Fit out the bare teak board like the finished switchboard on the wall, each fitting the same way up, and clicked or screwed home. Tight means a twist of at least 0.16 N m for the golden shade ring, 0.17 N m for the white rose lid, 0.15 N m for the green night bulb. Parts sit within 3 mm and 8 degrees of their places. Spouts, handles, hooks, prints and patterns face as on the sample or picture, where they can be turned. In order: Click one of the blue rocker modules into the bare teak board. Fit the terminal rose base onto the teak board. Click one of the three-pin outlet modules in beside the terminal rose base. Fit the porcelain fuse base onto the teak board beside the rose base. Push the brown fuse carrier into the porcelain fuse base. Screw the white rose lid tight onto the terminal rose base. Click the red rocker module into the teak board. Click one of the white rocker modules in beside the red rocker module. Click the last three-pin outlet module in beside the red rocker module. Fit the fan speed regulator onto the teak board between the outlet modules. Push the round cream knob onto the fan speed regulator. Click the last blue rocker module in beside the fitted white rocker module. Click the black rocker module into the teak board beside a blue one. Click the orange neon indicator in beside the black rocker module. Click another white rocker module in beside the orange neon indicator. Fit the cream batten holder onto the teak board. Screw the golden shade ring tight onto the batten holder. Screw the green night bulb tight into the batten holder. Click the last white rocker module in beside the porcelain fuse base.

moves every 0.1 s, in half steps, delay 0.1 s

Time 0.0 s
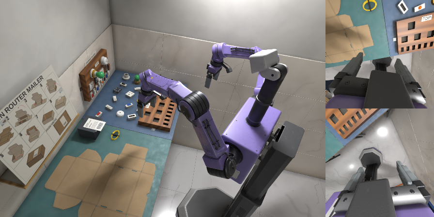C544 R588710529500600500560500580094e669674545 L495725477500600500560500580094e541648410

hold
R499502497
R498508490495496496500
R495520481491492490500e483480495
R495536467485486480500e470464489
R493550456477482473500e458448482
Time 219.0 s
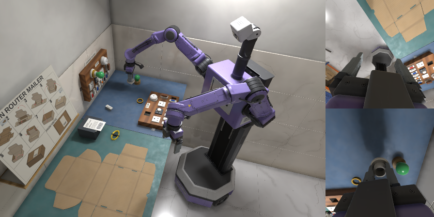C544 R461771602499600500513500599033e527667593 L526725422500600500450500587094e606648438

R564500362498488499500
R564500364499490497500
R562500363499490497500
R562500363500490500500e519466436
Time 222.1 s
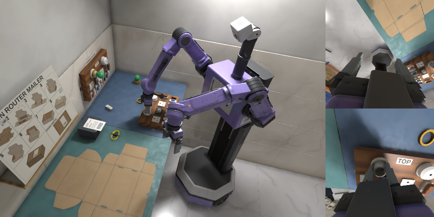C544 R495774527500600500492500600033e538651550 L526725422500600500450500587094e606648438

hold
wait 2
R500506500
R500514500
R500522500
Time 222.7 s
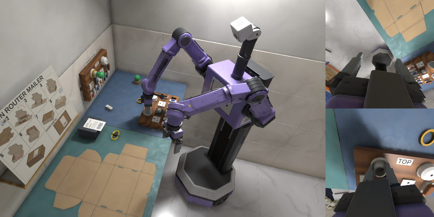C544 R495775527500600499492500600033e538651550 L526725422500600500450500587094e606648438

R500524500
R500524500
R499524502
hold
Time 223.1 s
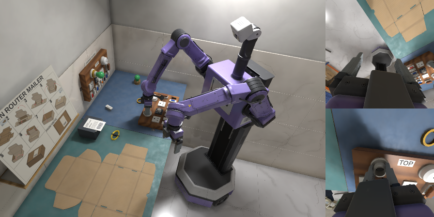C544 R495777527500600500492500600033e536653549 L526725422500600500450500587094e606648438

hold
R501516503
R501508503
R501506503
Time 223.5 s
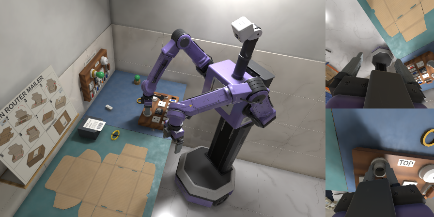C544 R495777527499600500492500600033e536653549 L527725422500600500450500587094e606648438

hold
hold
hold
R500502500
R500498500
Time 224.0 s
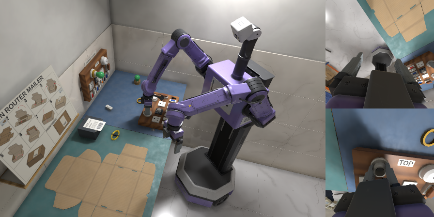C544 R495777527499600500492500600033e536653549 L526725422500600500450500587094e606648438

hold
hold
hold
R500498500500500500510
R500498500500500500509
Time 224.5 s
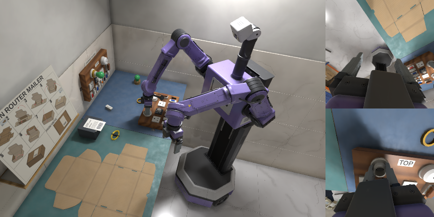C544 R495777527499600500492500600033e537653549 L526725422500600500450500587094e606648438

hold
hold
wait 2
R502480501
R502462501
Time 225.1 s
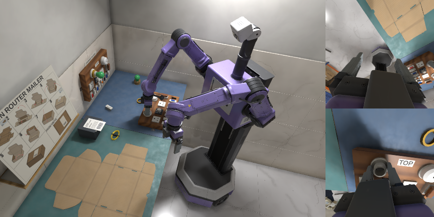C544 R495777527499600500492500600042e537652549 L526725422500600500450500587094e606648438

R499456506500498500500
R495464517500494500528
R485478544501488498500
R472490573501482498500
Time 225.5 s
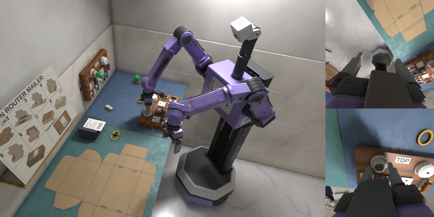C544 R495771528499600500491500600063e540649552 L526725422500600500450500587094e606648438

R460498601501476498500
R455500618500472500500
R454500626500468500500
R453500628500468500500
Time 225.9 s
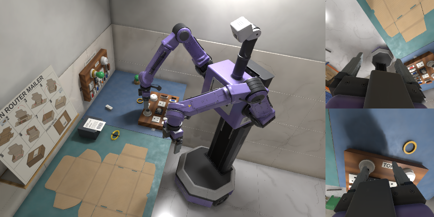C544 R489770541500600500479500598070e538649562 L526725422500600500450500587094e606648438

R457504619502470501500e486522592
R461510605502474501500e487524579
R471522577502482501500
R481534548502488501500
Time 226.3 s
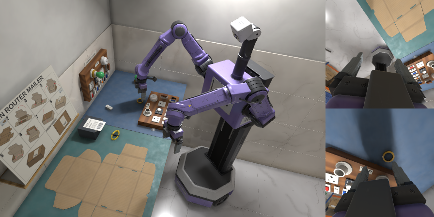C544 R482770561500600499463501593070e535652577 L526725422500600500450500587094e606648438

R492548523
R499552508
R499546502
R500534500
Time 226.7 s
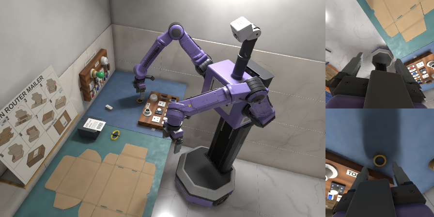C544 R480777567500600500458500591070e531657581 L526725422500600500450500587094e606648438

R500520500
hold
hold
hold
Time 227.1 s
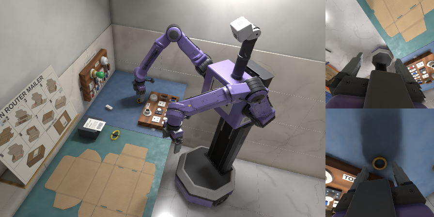C544 R480781567500600500458500591070e529659580 L526725422500600500450500587094e606648438

R500504500
R500510500
R500520500
R500530500
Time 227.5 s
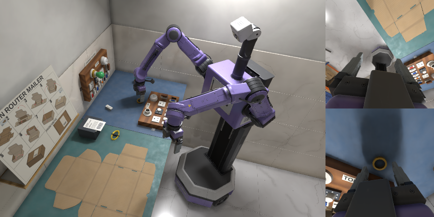C544 R480782567500600500458500591070e528660580 L526725422500600500450500587094e606648438

R500536500
R500538500
R500530500
R500522500
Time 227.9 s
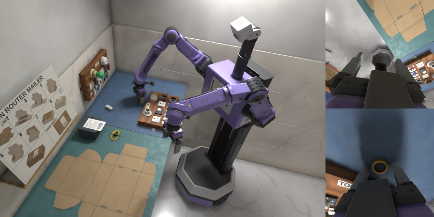C544 R480788567500600500458500591070e526663579 L526725422500600500450500587094e606648438

hold
hold
hold
R500500500500500500471
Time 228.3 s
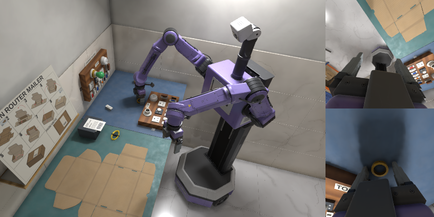C544 R479790567500600500458500591070e524665579 L526725422500600500450500587094e606648438

hold
hold
hold
hold
R500500500500500500493
R500500500500500500504
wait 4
R501492498
R502480496500498500500
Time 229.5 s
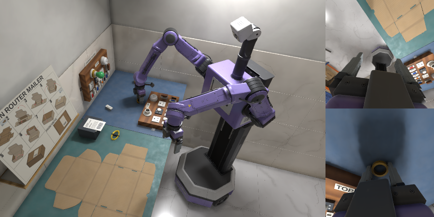C544 R479790567500600500458500591046e524665579 L526725422500600500450500587094e606648438

R506458485500494500500
R513438471500488500500
R521422446500480500500
R529416423500472500500
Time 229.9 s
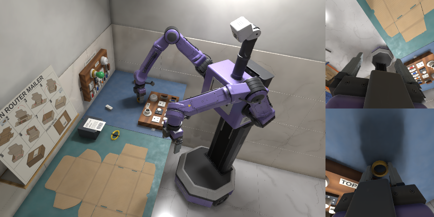C544 R480785565500600500456500590046e527661578 L526725422500600500450500587094e606648438

R536420407500466500500
R540430398498462499500
R542450394499460497500
R540470393499460497500
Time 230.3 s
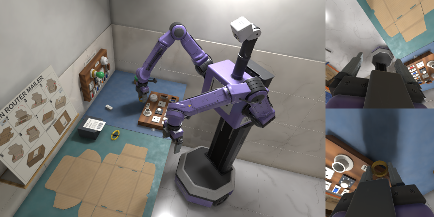C544 R485772552499600500441500581046e534652574 L526725422500600500450500587094e606648438

R541486396501460498500e505494463
R537496400500464500500
R531500420500470500500
R524500441498478499500
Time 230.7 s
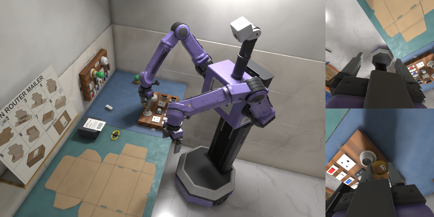C544 R492768535500600500425500566046e536650568 L526725422500600500450500587094e606648438

R513502464498486499500
R507506484
R502510495
R501512498
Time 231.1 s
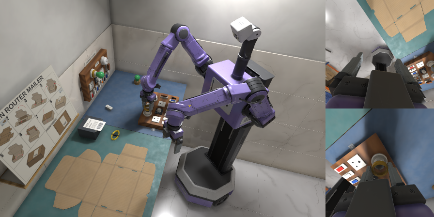C544 R495768527500600500419500558046e536651564 L526725422500600500450500587094e606648438

R500510500
hold
R500504500
hold
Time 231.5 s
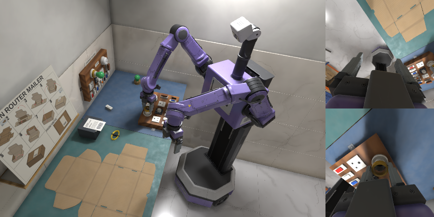C544 R495770527500600500419500558046e535651564 L526725422500600500450500587094e606648438

R500502500
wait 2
R500502500
R500504500
R500506500
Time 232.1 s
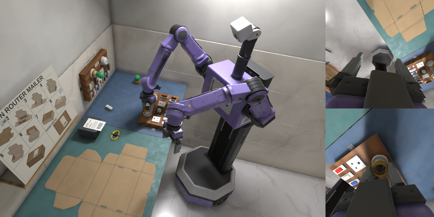C544 R495771527500600500419500558046e535652564 L526725422500600500450500587094e606648438

R500508500
R500510500
R500510500
hold
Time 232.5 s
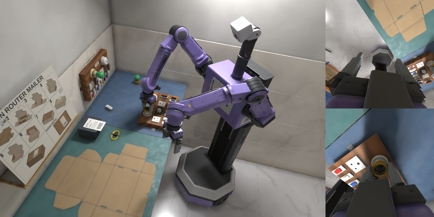C544 R495772527500600500419500558046e534652563 L526725422500600500450500587094e606648438

hold
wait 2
R502502501
R502506501
R500514500
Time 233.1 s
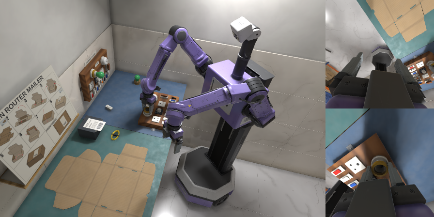C544 R495773527500600500419500558046e534653563 L526725422500600500450500587094e606648438

R500518500
R500518500
R500514500
hold
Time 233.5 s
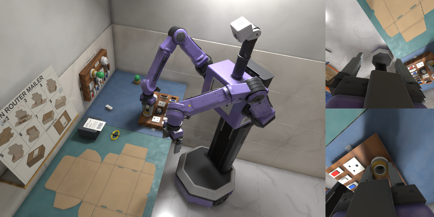C544 R495775527500600500419500558046e533654562 L526725422500600500450500587094e606648438

R500504500
hold
hold
R500504500500516500500
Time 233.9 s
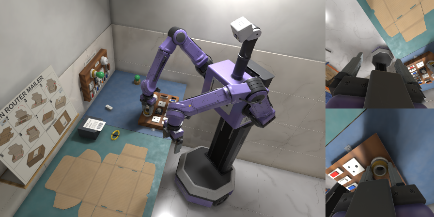C544 R495776527500600500419500558046e532654561 L526725422500600500450500587094e606648438

R500504500500536500500
R500504500500574500500
R500504500500608500500
R500504500500632500500
